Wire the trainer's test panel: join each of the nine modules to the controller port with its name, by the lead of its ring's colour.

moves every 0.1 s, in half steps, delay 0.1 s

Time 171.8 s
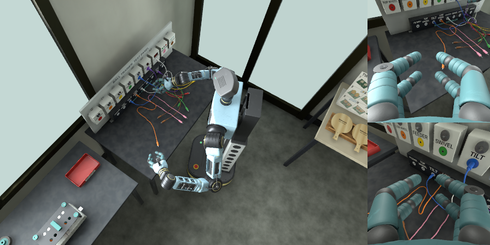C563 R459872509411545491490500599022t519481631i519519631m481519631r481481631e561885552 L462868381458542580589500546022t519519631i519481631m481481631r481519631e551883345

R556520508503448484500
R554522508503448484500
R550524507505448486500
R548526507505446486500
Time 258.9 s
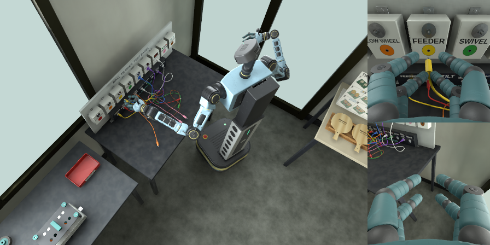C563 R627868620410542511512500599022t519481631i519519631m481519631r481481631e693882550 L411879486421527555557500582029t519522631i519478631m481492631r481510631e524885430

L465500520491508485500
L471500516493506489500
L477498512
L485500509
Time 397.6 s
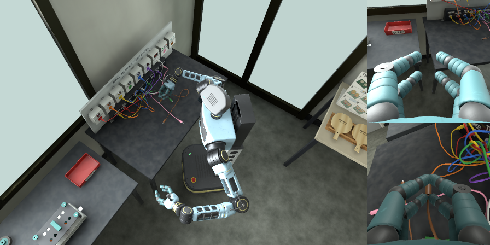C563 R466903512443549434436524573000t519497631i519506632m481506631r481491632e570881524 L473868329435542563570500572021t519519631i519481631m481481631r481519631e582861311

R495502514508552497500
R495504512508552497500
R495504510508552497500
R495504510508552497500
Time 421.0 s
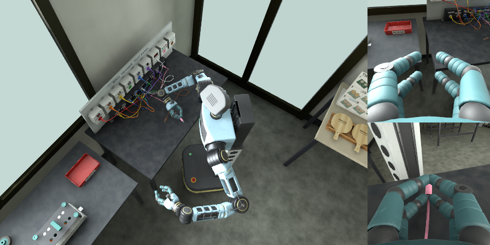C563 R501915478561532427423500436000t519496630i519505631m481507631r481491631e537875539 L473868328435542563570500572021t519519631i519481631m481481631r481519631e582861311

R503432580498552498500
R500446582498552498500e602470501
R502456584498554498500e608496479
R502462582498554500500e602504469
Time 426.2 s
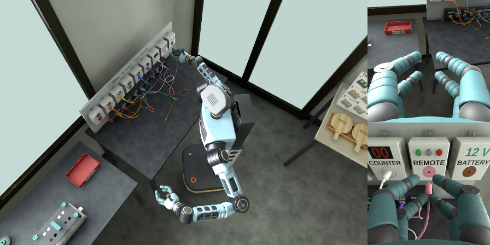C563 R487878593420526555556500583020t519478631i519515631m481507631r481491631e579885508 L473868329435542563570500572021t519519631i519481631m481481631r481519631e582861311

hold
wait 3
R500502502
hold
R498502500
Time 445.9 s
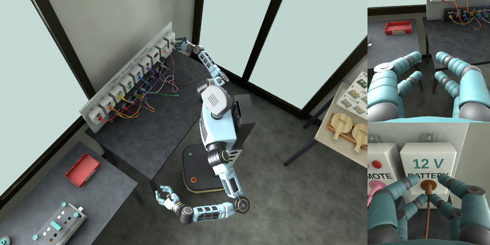C563 R491879622420525555557500582028t519477631i519522631m481508631r481491631e574875528 L473868328435542563570500572021t519519631i519481631m481481631r481519631e582861311

Rr500509496
hold
hold
Rt500504500i500497500m500513500r500488500
Rm500515500r500486500
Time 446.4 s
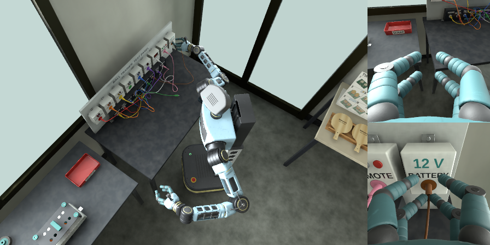C563 R491879622420525555556500583028t519477631i519522631m481509631r481491631e574876527 L473868329435542563570500572021t519519631i519481631m481481631r481519631e582861311

R511494491m500516500r500486500
R527488482m500505500r500495500
R548480465500498500500m500499500r500501500
R570472449498490498500
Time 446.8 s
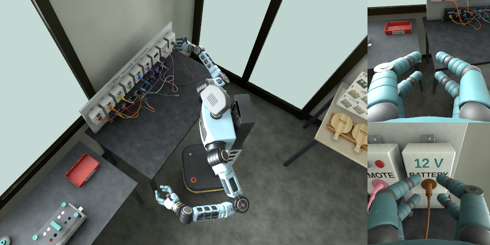C563 R493878621420525555557500582021t519481631i519519631m481523631r481478631e576876526 L473868329435542563570500572021t519519631i519481631m481481631r481519631e582861311

R582470439496480496500
R585472436496470494500
R580476437497460492500m500499500
R574480441497454492500e519490487
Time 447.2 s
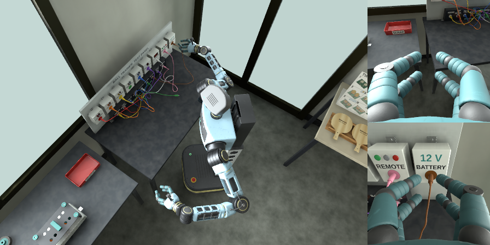C563 R504874613417527549551500586021t519481631i519519631m481520631r481480631e583876519 L473868329435542563570500572021t519519631i519481631m481481631r481519631e582861311

R568482442497452492500e508492501
R566484444497450492500
R564484446499450490500e503484514
R564486446499450490500e497486520
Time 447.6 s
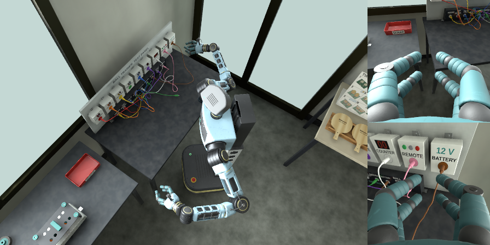C563 R515872603409532528529500596021t519481631i519519631m481519631r481480631e585874517 L473868329435542563570500572021t519519631i519481631m481481631r481519631e582861311

R564486444499452490500
R566486442499452490500
R566488442499456490500
R564488444501462492500
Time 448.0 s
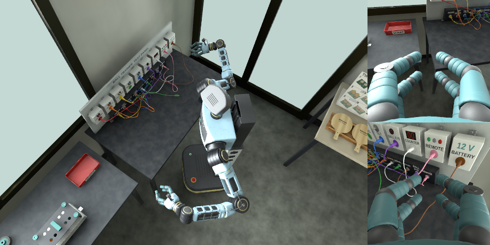C563 R525870594407537505505500600021t519481631i519519631m481519631r481480631e586872520 L473868329435542563570500572021t519519631i519481631m481481631r481519631e582861311

R551490453500472494500
R534492470
hold
R506498494
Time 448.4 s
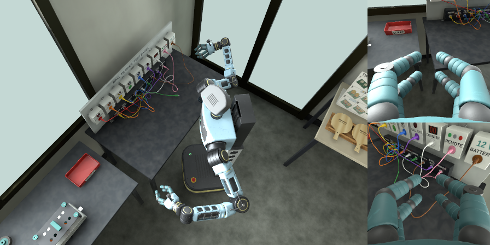C563 R533868587409540490489500599021t519481631i519519631m481519631r481480631e588868520 L473868329435542563570500572021t519519631i519481631m481481631r481519631e582861311

R500500498
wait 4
R498500500
hold
hold
R496500498
R494500498 B500500499
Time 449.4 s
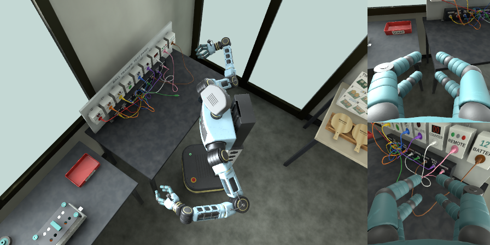C563 R534868586409540488487500599021t519481631i519519631m481519631r481480631e589868520 L473868329435542563570500572021t519519631i519481631m481481631r481519631e582861311

R492500495500498500500 B500499497
R488500495 B500499496
R484500493500496500500 B500498495
R480500493 B500498493
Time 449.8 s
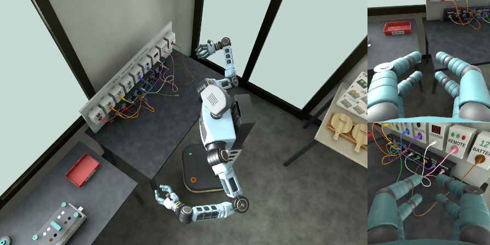C563 R534868586409540488487500599021t519481631i519519631m481519631r481480631e589868520 L473868329435542564570500571021t519519631i519481631m481481631r481519631e581861311

R479500491500496500500 B500497491
R475500488500496500500 B500497491
R471500486500494500500 B500497490
R465500484500494500500 B500496488
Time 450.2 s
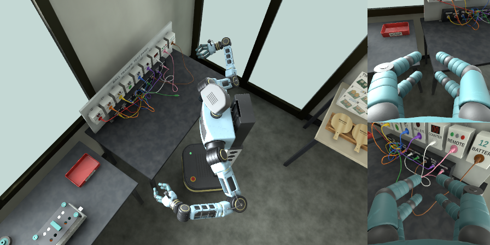C563 R535868586409540489488500599021t519481631i519519631m481519631r481480631e591869520 L470868333437542565572500570021t519519631i519481631m481481631r481519631e578861312

R463500481500492500500 B500496486
R459500481500492500500 B500495486
R455500479500492500500 B500495485
R451500477500490500500 B499495484
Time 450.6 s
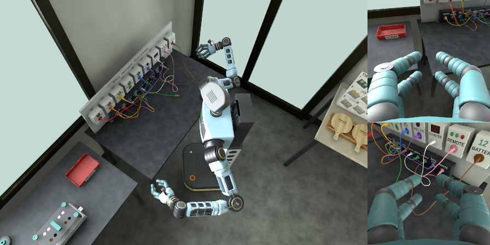C563 R535868586409540489488500599021t519481631i519519631m481519631r481480631e593870521 L467868338439542567574500567021t519519631i519481631m481481631r481519631e574861313

R449500477500490500500 B499495482
R448500474500490500500 B500494481
R444500472500490500500 B500494480
R440500472500490500500 B500494480
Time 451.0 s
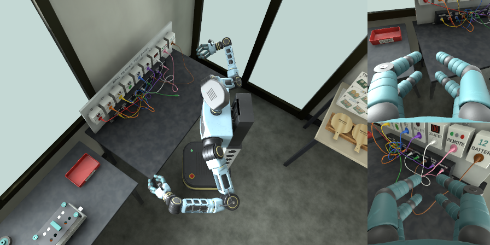C563 R535868586409541489488500599021t519481631i519519631m481519631r481480631e596872522 L462868345443542570578500563021t519519631i519481631m481481631r481519631e568861315

R438500470498488500500 B500493479
R438500468500488500500 B500493478
R434500469500488500500 B499493477
R432500467500488500500 B499493477
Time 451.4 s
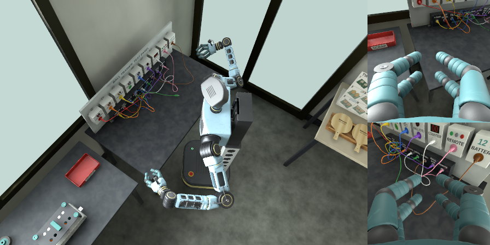C563 R535868586409541489488500599021t519481631i519519631m481519631r481480631e600873523 L457868354447542574581500558021t519519631i519481631m481481631r481519631e561861318

R430498465500486500500 B499492476
R430500465500486500500 B500492475
R428500465500486502500 B500492475
R426500465500486502500 B500492475
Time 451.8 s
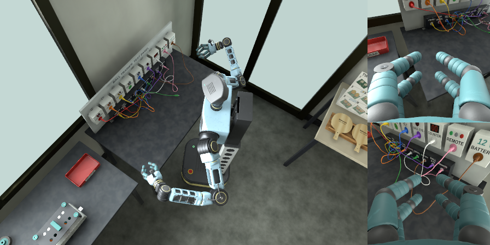C563 R536868587409541489488500599021t519481631i519519631m481519631r481480631e605875525 L452868365452542577585500552021t519519631i519481631m481481631r481519631e553861321

R426500465500486500500 B499492475
R426500463500486500500 B499492474
R426500463500486500500e491500515 B500492474
R426500463500486500500 B500492474
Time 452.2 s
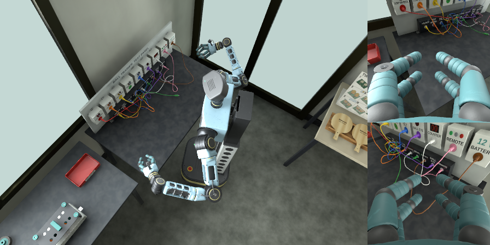C563 R536868587409541489488500599021t519481631i519519631m481519631r481480631e610876527 L448868377458542581589500546021t519519631i519481631m481481631r481519631e545861326

R424500463500486500500 B500492474
R424498463500486500500 B499492474
R426498463500486502500 B499492475
R428498463500486502500 B499492475
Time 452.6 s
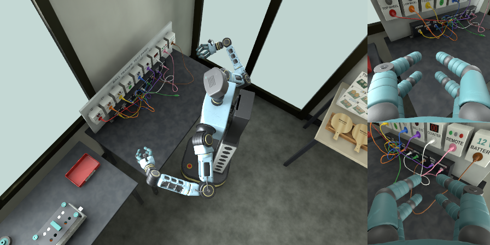C563 R536868587409541490488500599021t519481631i519519631m481519631r481480631e616876530 L444868390465542584592500539021t519519631i519481631m481481631r481519631e537861331

R428500463500486502500 B500492475
R428500463500486500500 B500492475
R428500465500486500500 B500492476
R432500465500486500500 B500493477
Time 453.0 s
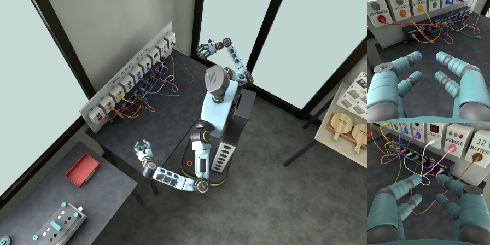C563 R536868587409541489488500599021t519481631i519519631m481519631r481480631e621877533 L441868402471542586595500532021t519519631i519481631m481481631r481519631e530861337

R434498467500488500500 B500493477
R436498468500488500500 B499493477
R436498468500488500500 B499493478
R440500468500488502500e492492530 B500493480
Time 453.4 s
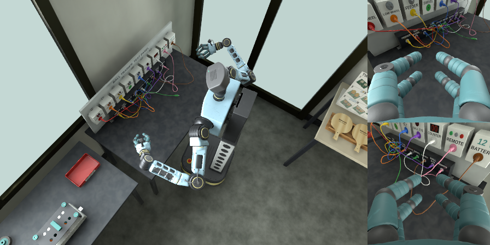C563 R535868587409541489488500599021t519481631i519519631m481519631r481480631e626877536 L440868413477542588597500526021t519519631i519481631m481481631r481519631e524861342

R442500470500488502500e492492530 B500494481
R444500472500490500500 B500494481
R448498472500490500500 B500495481
R452498475500490500500 B500495483
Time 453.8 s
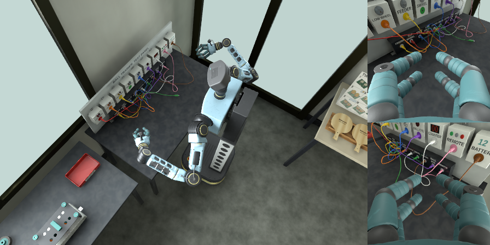C563 R535868587409541489487500599021t519481631i519519631m481519631r481480631e631876540 L439868423482542589598500520021t519519631i519481631m481481631r481519631e519861347

R453500477 B499495484
R457500477500492500500 B499495485
R461500479500492500500 B500495486
R465500482500492500500 B500496488
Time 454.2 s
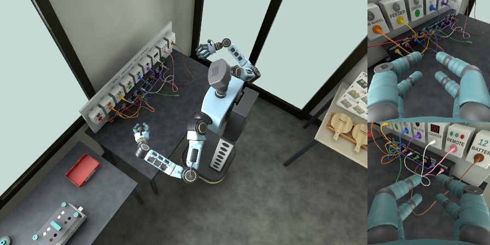C563 R535868586409541489488500599021t519481631i519519631m481519631r481480631e635875543 L439868431486542590599500515021t519519631i519481631m481481631r481519631e515861352

R465500484 B500497489
R471498484500494502500 B500497490
R475498484 B500497492
R479498489500496502500 B500497493
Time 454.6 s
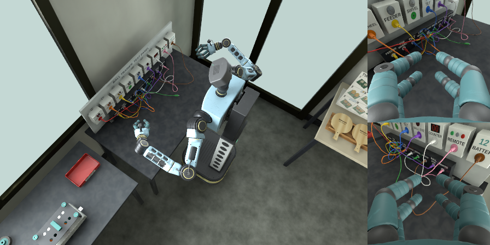C563 R534868586409541488487500599021t519481631i519519631m481519631r481480631e637874545 L439868437489542590599500512021t519519631i519481631m481481631r481519631e512861355

R483500491500496500500 B500498494
R486500493 B500499495
R490500493 B500499497
R494498496
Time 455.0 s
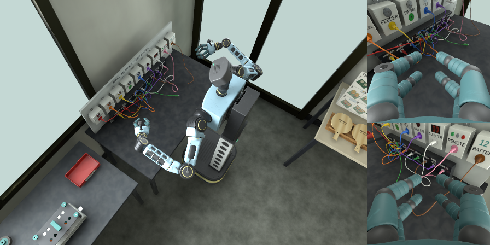C563 R534868586409541488487500599021t519481631i519519631m481519631r481480631e638874547 L439868440491542590599500510021t519519631i519481631m481481631r481519631e511861357

hold
R500500500
hold
hold
L513508521500504502500t500505500i500496500m500496500r500505500
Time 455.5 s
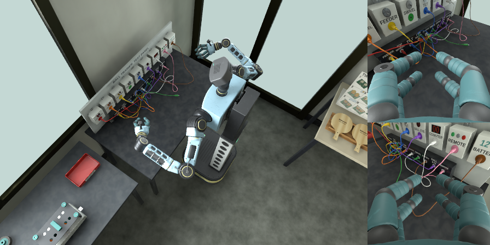C563 R533868586409541488487500599021t519481631i519519631m481519631r481480631e638873547 L439868441491542590600500510021t519519631i519481631m481481631r481519631e511861357

L525520544502510504500i500495500m500495500
L541532573501518510500m500496500
L552540592503524516500
L559546600504530524500e472498506
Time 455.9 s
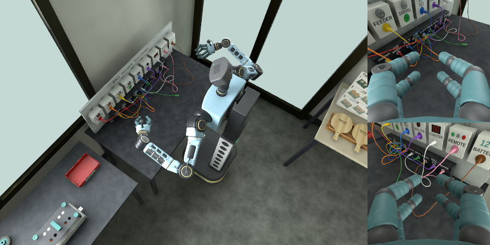C563 R533868586409541488487500599021t519481631i519519631m481519631r481480631e638873547 L442870446494542591600502506030t519523631i519477631m481477631r481523631e510861357

L561548602506532530500
L561548598506536532500
L560544596508536535500
L558544594510538533500
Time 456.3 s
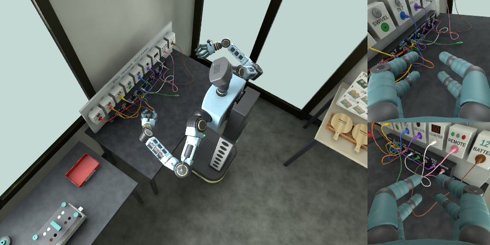C563 R533868586409541488487500599021t519481631i519519631m481519631r481480631e638873547 L451878461503539592598516490031t519524631i519476631m481476631r481524631e505861359

L558544592512540531500
L558546594512544525500
L556550596511546517500
L553550600506548504500
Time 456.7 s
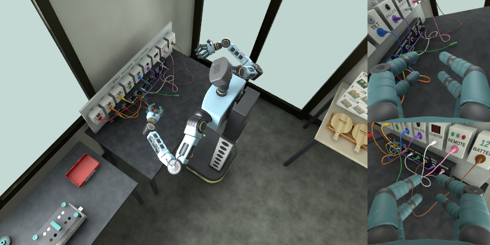C563 R533868586409541488487500599021t519481631i519519631m481519631r481480631e638873547 L460884476516535592590532472031t519524631i519476631m481476631r481524631e495862363

L551548604502548494500
L551546606495548486500
L549542606489546479500
L547540603486542475500
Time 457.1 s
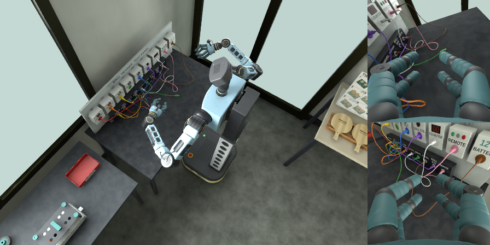C563 R533868586409541488487500599021t519481631i519519631m481519631r481480631e638873547 L468892491538532586581533452031t519524631i519476631m481476631r481524631e485873378

R502498498 L547540601482540475500
L549542604478538474500
L553546606478538474500
L555554606477536478500
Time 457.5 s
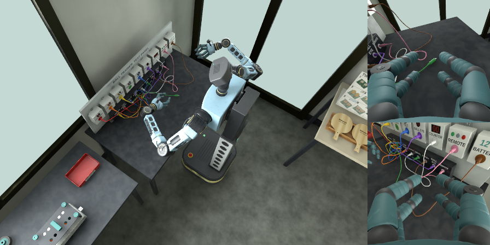C563 R533868586409541488487500599021t519481631i519519631m481519631r481480631e638874547 L475899507561532573571518432031t519524631i519476631m481476631r481524631e479881400

L557560602481532483500
L554564584487524489500
L548562559490518493500
L532544534
